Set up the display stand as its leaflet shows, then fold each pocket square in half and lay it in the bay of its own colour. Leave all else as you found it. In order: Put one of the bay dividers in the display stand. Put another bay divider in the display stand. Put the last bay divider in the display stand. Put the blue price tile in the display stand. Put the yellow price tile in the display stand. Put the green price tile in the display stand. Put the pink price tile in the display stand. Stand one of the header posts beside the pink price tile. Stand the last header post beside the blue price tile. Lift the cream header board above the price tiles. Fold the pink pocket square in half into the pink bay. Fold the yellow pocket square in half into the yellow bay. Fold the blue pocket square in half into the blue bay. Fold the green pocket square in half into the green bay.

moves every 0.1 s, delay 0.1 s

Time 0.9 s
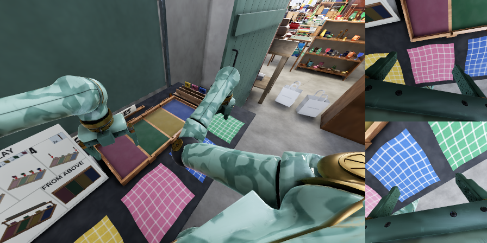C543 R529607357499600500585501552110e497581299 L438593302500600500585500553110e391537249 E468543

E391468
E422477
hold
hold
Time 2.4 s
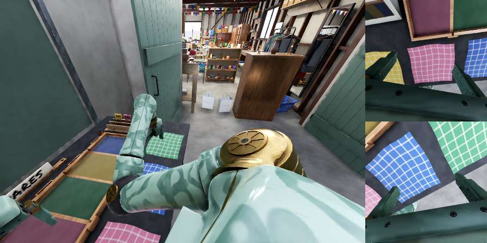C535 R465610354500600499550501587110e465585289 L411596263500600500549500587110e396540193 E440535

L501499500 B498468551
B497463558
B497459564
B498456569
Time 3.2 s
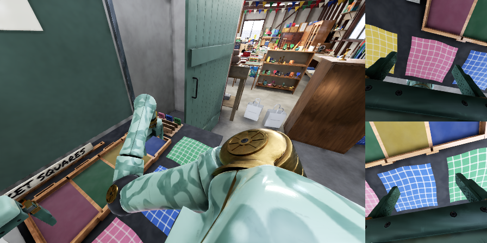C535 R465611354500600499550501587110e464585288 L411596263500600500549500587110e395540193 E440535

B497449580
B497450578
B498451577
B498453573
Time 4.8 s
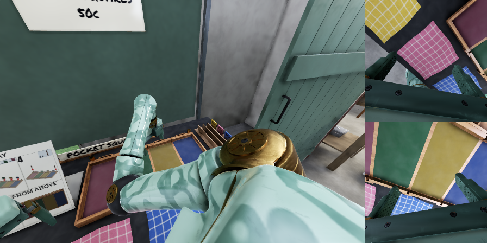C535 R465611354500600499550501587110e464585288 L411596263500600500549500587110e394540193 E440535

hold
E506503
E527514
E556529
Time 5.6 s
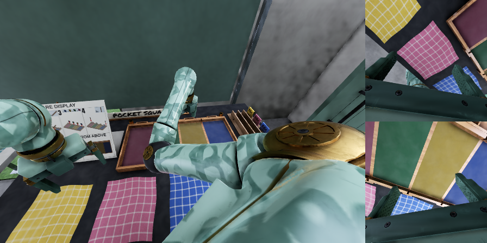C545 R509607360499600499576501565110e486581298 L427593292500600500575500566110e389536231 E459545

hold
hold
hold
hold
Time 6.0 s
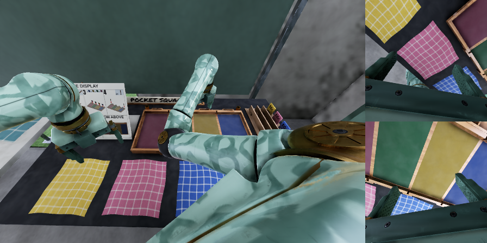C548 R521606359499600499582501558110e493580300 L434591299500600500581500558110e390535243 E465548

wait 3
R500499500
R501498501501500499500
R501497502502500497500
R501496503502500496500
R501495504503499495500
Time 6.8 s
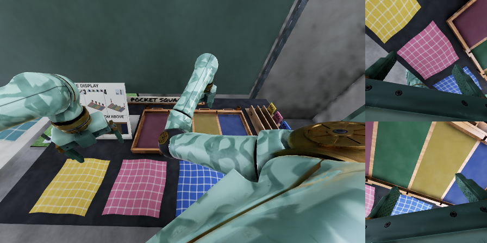C548 R522605360501600500582499558110e493581300 L434591299500600500581500558110e390535243 E465548

R501494506503499494500e502503499
R501492507504500493500e502503499
R500491507505499492500e503506498
R498491508506499491500e504508497
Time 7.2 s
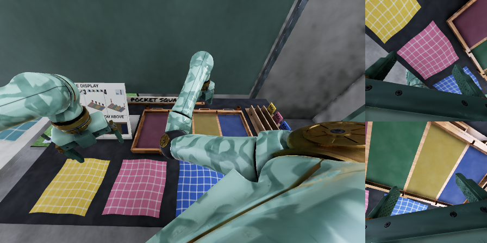C548 R522603363510599506581488558110e495582300 L434591299500600500581500558110e390535243 E465548

R497489509507499490500e505509496
R495488509509498489500e506509496
R493488509509497489500e506511495
R490487509510497488500e507511495
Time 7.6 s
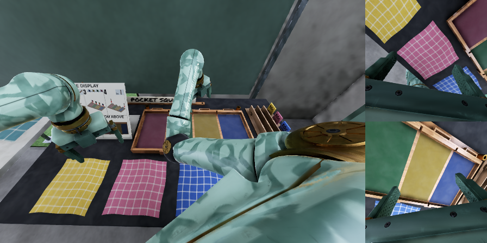C548 R521599366523596514577473558110e497586298 L434591299500600500581500558110e390535243 E465548

R487487509512496488500e508512494
R483487508513495488500e509513493
R479488507514494488500e509513493
R474489505515493488500e510514492
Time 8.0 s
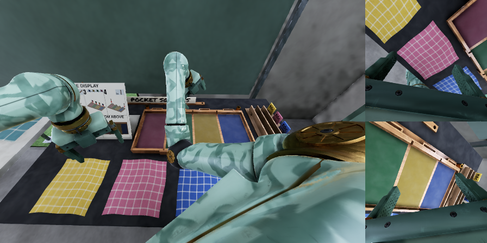C548 R516594370539587531567450555110e500591296 L434592299500600500581500558110e390535243 E465548

R473489504516491486500e512515492
R484485506517488477500e520519494
R509472511516486460500e532523500
R532456514513487442500e544525506
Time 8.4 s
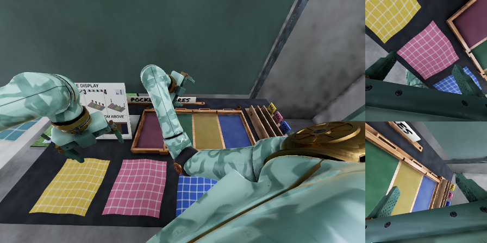C548 R505587373553561558540421546110e506598293 L434591299500600500581500558110e390535243 E465548

R538442511509492429500e552523509
R526434502506498422500e557519510
R503434491506504417500e561514509
R478445482507510415500
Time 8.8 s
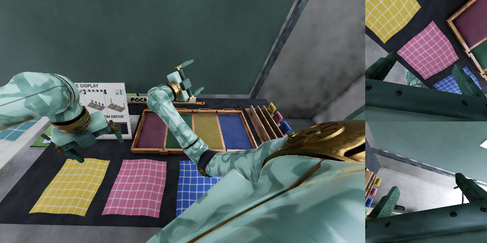C548 R517564377567486572447422534110e527607296 L434591299500600500581500558110e390535243 E465548

R456463473509515413500
R441488465513520412500
R433512458523529410500
R439530458535537416500
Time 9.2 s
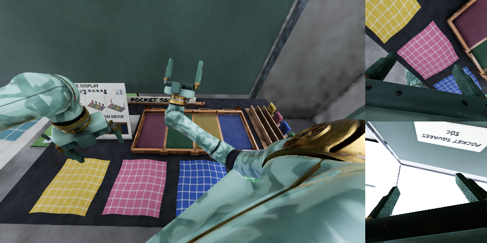C548 R500549367509419558415524546110e554610298 L434592300500600500581500558110e390535243 E465548

R454536467543540430500e540489505
R468535479548538445500e526490505
R475534489551534454500e518490508
R480535497551530459500e513489510
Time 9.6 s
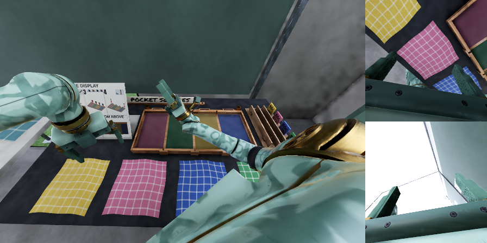C548 R478563353440424525499532595110e572606300 L434591299500600500581500558110e390535243 E465548

R484536506552527463500e511489512
R489538515553525464500e510487515
R494536527551522463500e514479522
R499515532533515469500e522464533
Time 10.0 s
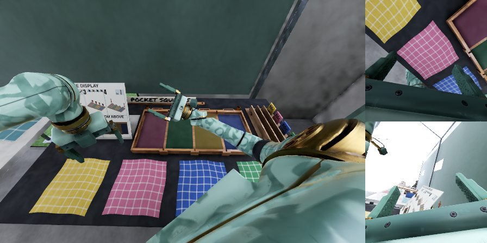C548 R471580354410457509533447578110e576601304 L434591299500600500581500558110e390535243 E465548

R503492523503507482500e526453536
R506486512481503490500e527451530
R511494508472503491500e526451522
R517504509468506491500e525452515
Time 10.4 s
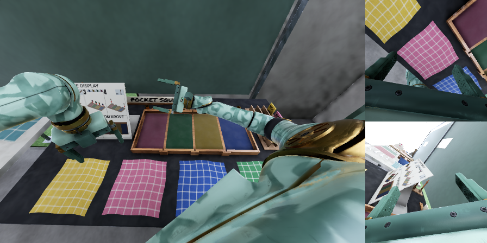C548 R471581364402487516521426564110e586583318 L434591299500600500581500558110e390535243 E465548

R525513511468510489500e525453509
R534522511468512487500
R542527510467515487500
R550529507467519486500
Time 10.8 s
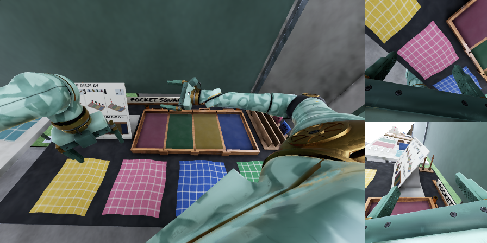C548 R482586369406514530522461589110e597563322 L434591299500600500581500558110e390535243 E465548

R558531502468521486500
R563530499469523487500
R565526496471525487500
R564519494473527487500
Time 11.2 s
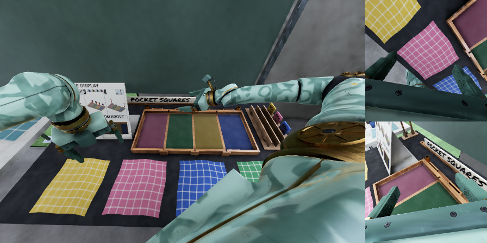C548 R506599371424549542548499588110e607545317 L434591299500600500581500558110e390535243 E465548

R561511492476526487500
R555504491480524487500e512482482
R549500488482521488500e510488483
R544497485484519489500e510490483
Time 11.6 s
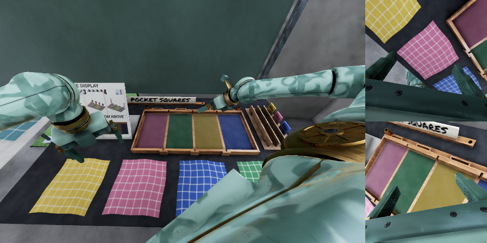C548 R533605368453577543579515559110e615534308 L434591299500600500581500558110e390535243 E465548

R539496481485517490500e509492484
R536495479486515491500e508493484
R532493477487513492500e506494485
R529493476487512492500e506495486
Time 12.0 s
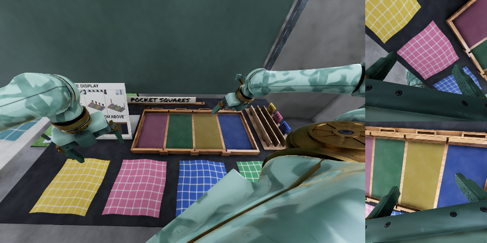C548 R550604361474590534593514535110e619530300 L434592300500600500581500558110e390535243 E465548

R525493476488511493500e505496488
R522493477490509494500e505497488
R519493478490507495500e505498488
R516493480491506496500e503499490
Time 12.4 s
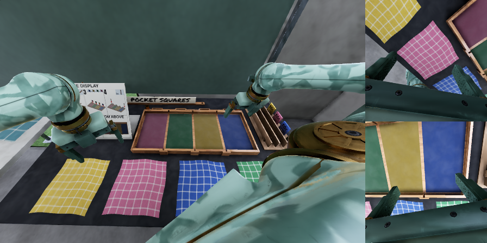C548 R563601350489597520599508514110e622528293 L434591300500600500581500558110e390535243 E465548

R514493482492505496500e503500491
R512493484494504496500e503501492
R510494486495503497500e502499493
R507496488495502498500e501500496
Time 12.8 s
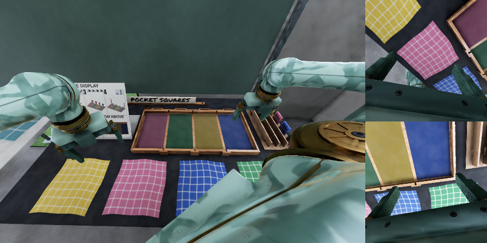C548 R571598340497600507600503503110e624527288 L434591300500600500581500558110e390535243 E465548

R505497491496502498500e501500497
R504497493497502499500e501500497
R503498495498501499500
hold
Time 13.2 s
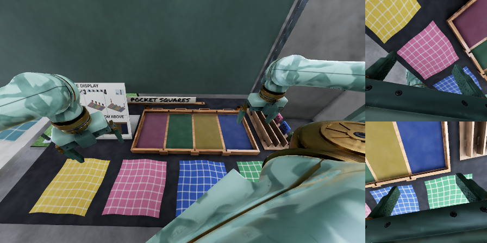C548 R573597336499600501600501500110e624527286 L434592299500600500581500558110e390535243 E465548

hold
R500500501500500500460
R504501503500500500460
R509504506500500500460
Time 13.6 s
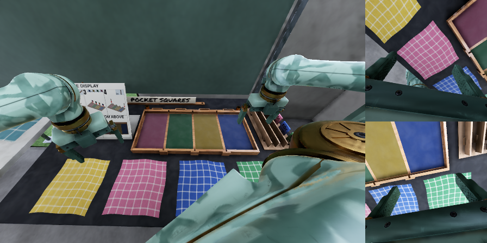C548 R574597335500600500600500500103e624527286 L434592300500600500581500558110e390535243 E465548

R516508513500500500460
R522510519500500500463
R526512522e500507503
R528513523e500509504
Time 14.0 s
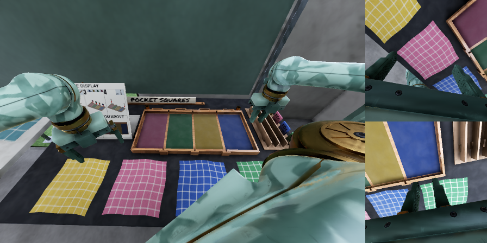C548 R580600341500600500600500499026e624528287 L434592300500600500581500558110e390535243 E465548

R528514524
R528514524
R528513524
R528513524
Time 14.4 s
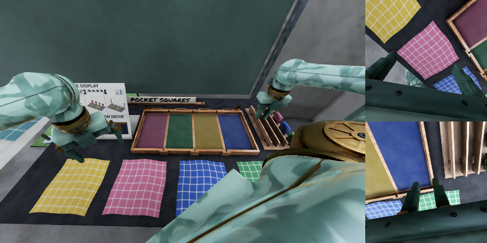C548 R591605350500600500600500499026e623531290 L434591300500600500581500558110e390535243 E465548

R528513524
R527514524
R526513523500501500500e494511515
R524512520
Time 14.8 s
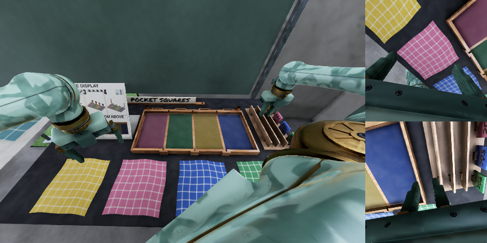C548 R603611361500600500600500499026e621534296 L434591299500600500581500558110e389535243 E465548

R518508515
R511505510
hold
R501500501
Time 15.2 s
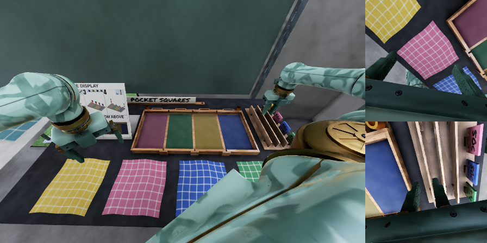C548 R613616369499600499600501499026e619537302 L434592299500600500581500558110e389535243 E465548

hold
hold
R500505500
R500512500
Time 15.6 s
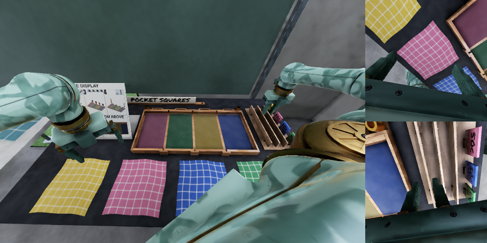C548 R613617370500600500600500498026e618537302 L434592300500600500581500558110e390535243 E465548

R500520500
R500524500
R500526501
R500527501501501500500
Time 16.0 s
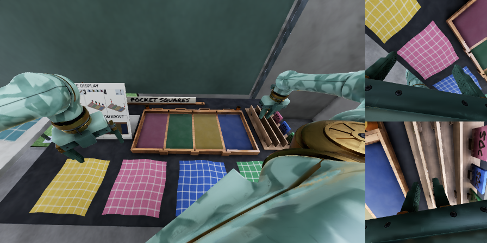C548 R613626370500600500600500498026e617538305 L434592300500600500581500558110e390535243 E465548

R500527500
R500526500
R500520501500500500500
R500514500
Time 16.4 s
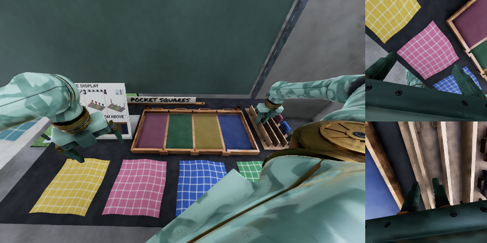C548 R613638370500600500600500498026e613541310 L434591300500600500581500558110e389535243 E465548

R500507500
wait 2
R500499499
hold
R500499499500500500474
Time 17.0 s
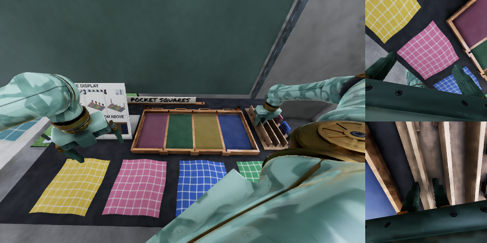C548 R613641371500600500600500498026e612543312 L434592300500600500581500558110e390535243 E465548

hold
R500500500
hold
hold
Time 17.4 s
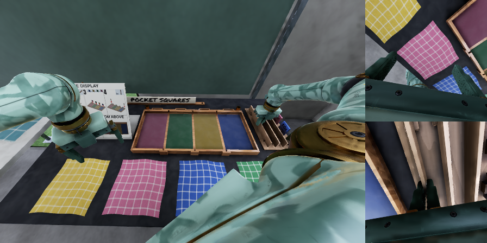C548 R613640371500600500600500498005e612543312 L434592300500600500581500558110e390535243 E465548

hold
hold
hold
hold
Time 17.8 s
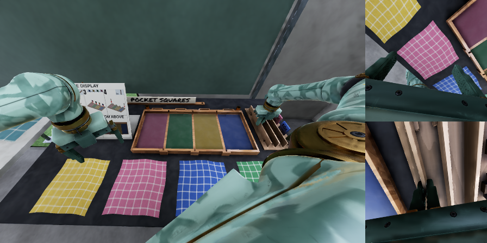C548 R613640371500600500600500498005e612543312 L434592300500600500581500558110e390535243 E465548

hold
R500496500
R500492500
R500488500
R500485499
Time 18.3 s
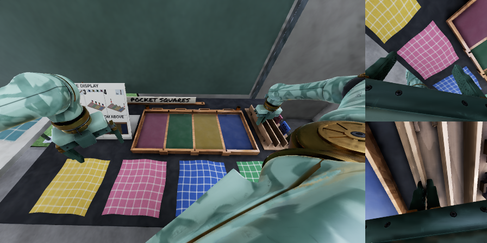C548 R613639371500600500600500498005e612542312 L434592299500600500581500558110e390535243 E465548

R500484499
R500485500
R500487500
R500490500
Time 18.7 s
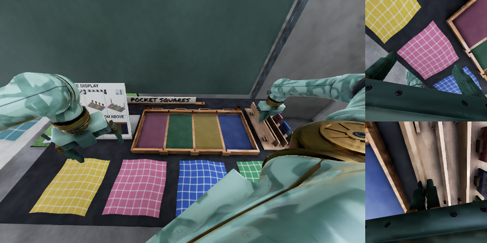C548 R613633371500600500600500498005e614540309 L434592300500600500581500558110e390535243 E465548

hold
R500498499
hold
hold
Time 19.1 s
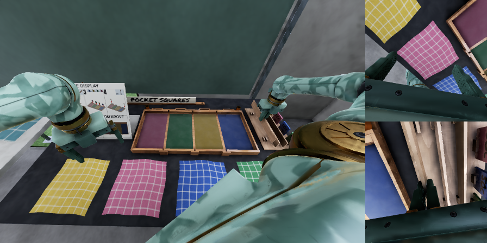C548 R613630370500600500600500498005e615539308 L434592299500600500581500558110e390535243 E465548

R496497499
R492494498
R484492496
R474491494
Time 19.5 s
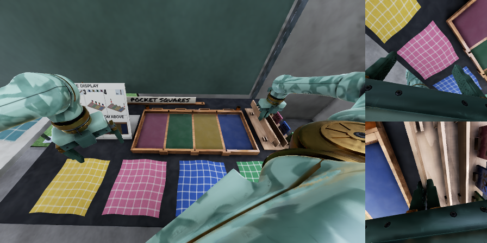C548 R612629370500600500600500498005e616539307 L434592299500600500581500558110e390535243 E465548

R468493494
R464496494
R462499493
R461500493
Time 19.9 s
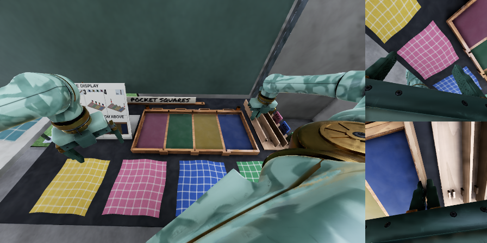C548 R596626367500600500600500498005e616538306 L434592300500600500581500558110e390535243 E465548

R461499494
R461499494501500500500
R461499494
R462499494
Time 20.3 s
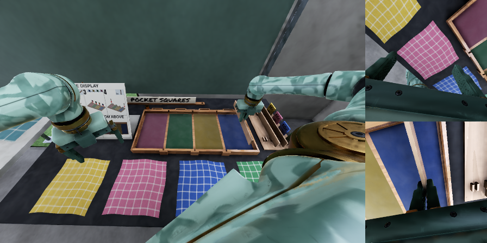C548 R579626365500600501600500498005e614539309 L434592299500600500581500558110e390535243 E465548

R462501494
R463502494
R465505495
R471508496
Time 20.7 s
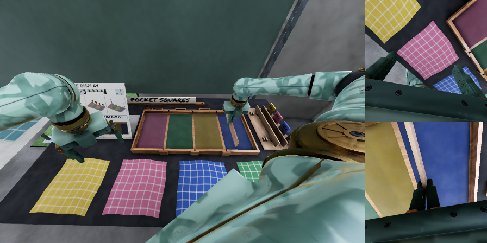C548 R562627362500600500600500498005e610542315 L434592300500600500581500558110e390535243 E465548

R480508497
R488506498
hold
R499500499
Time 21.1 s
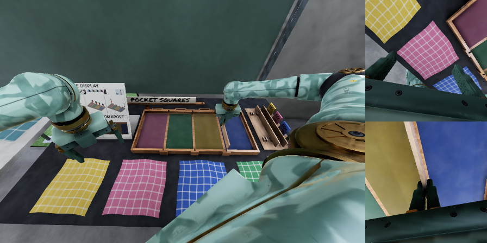C548 R554630361500600500600500498005e605545320 L434592299500600500581500558110e390535243 E465548

hold
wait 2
R501501500
R502503501
R501505500
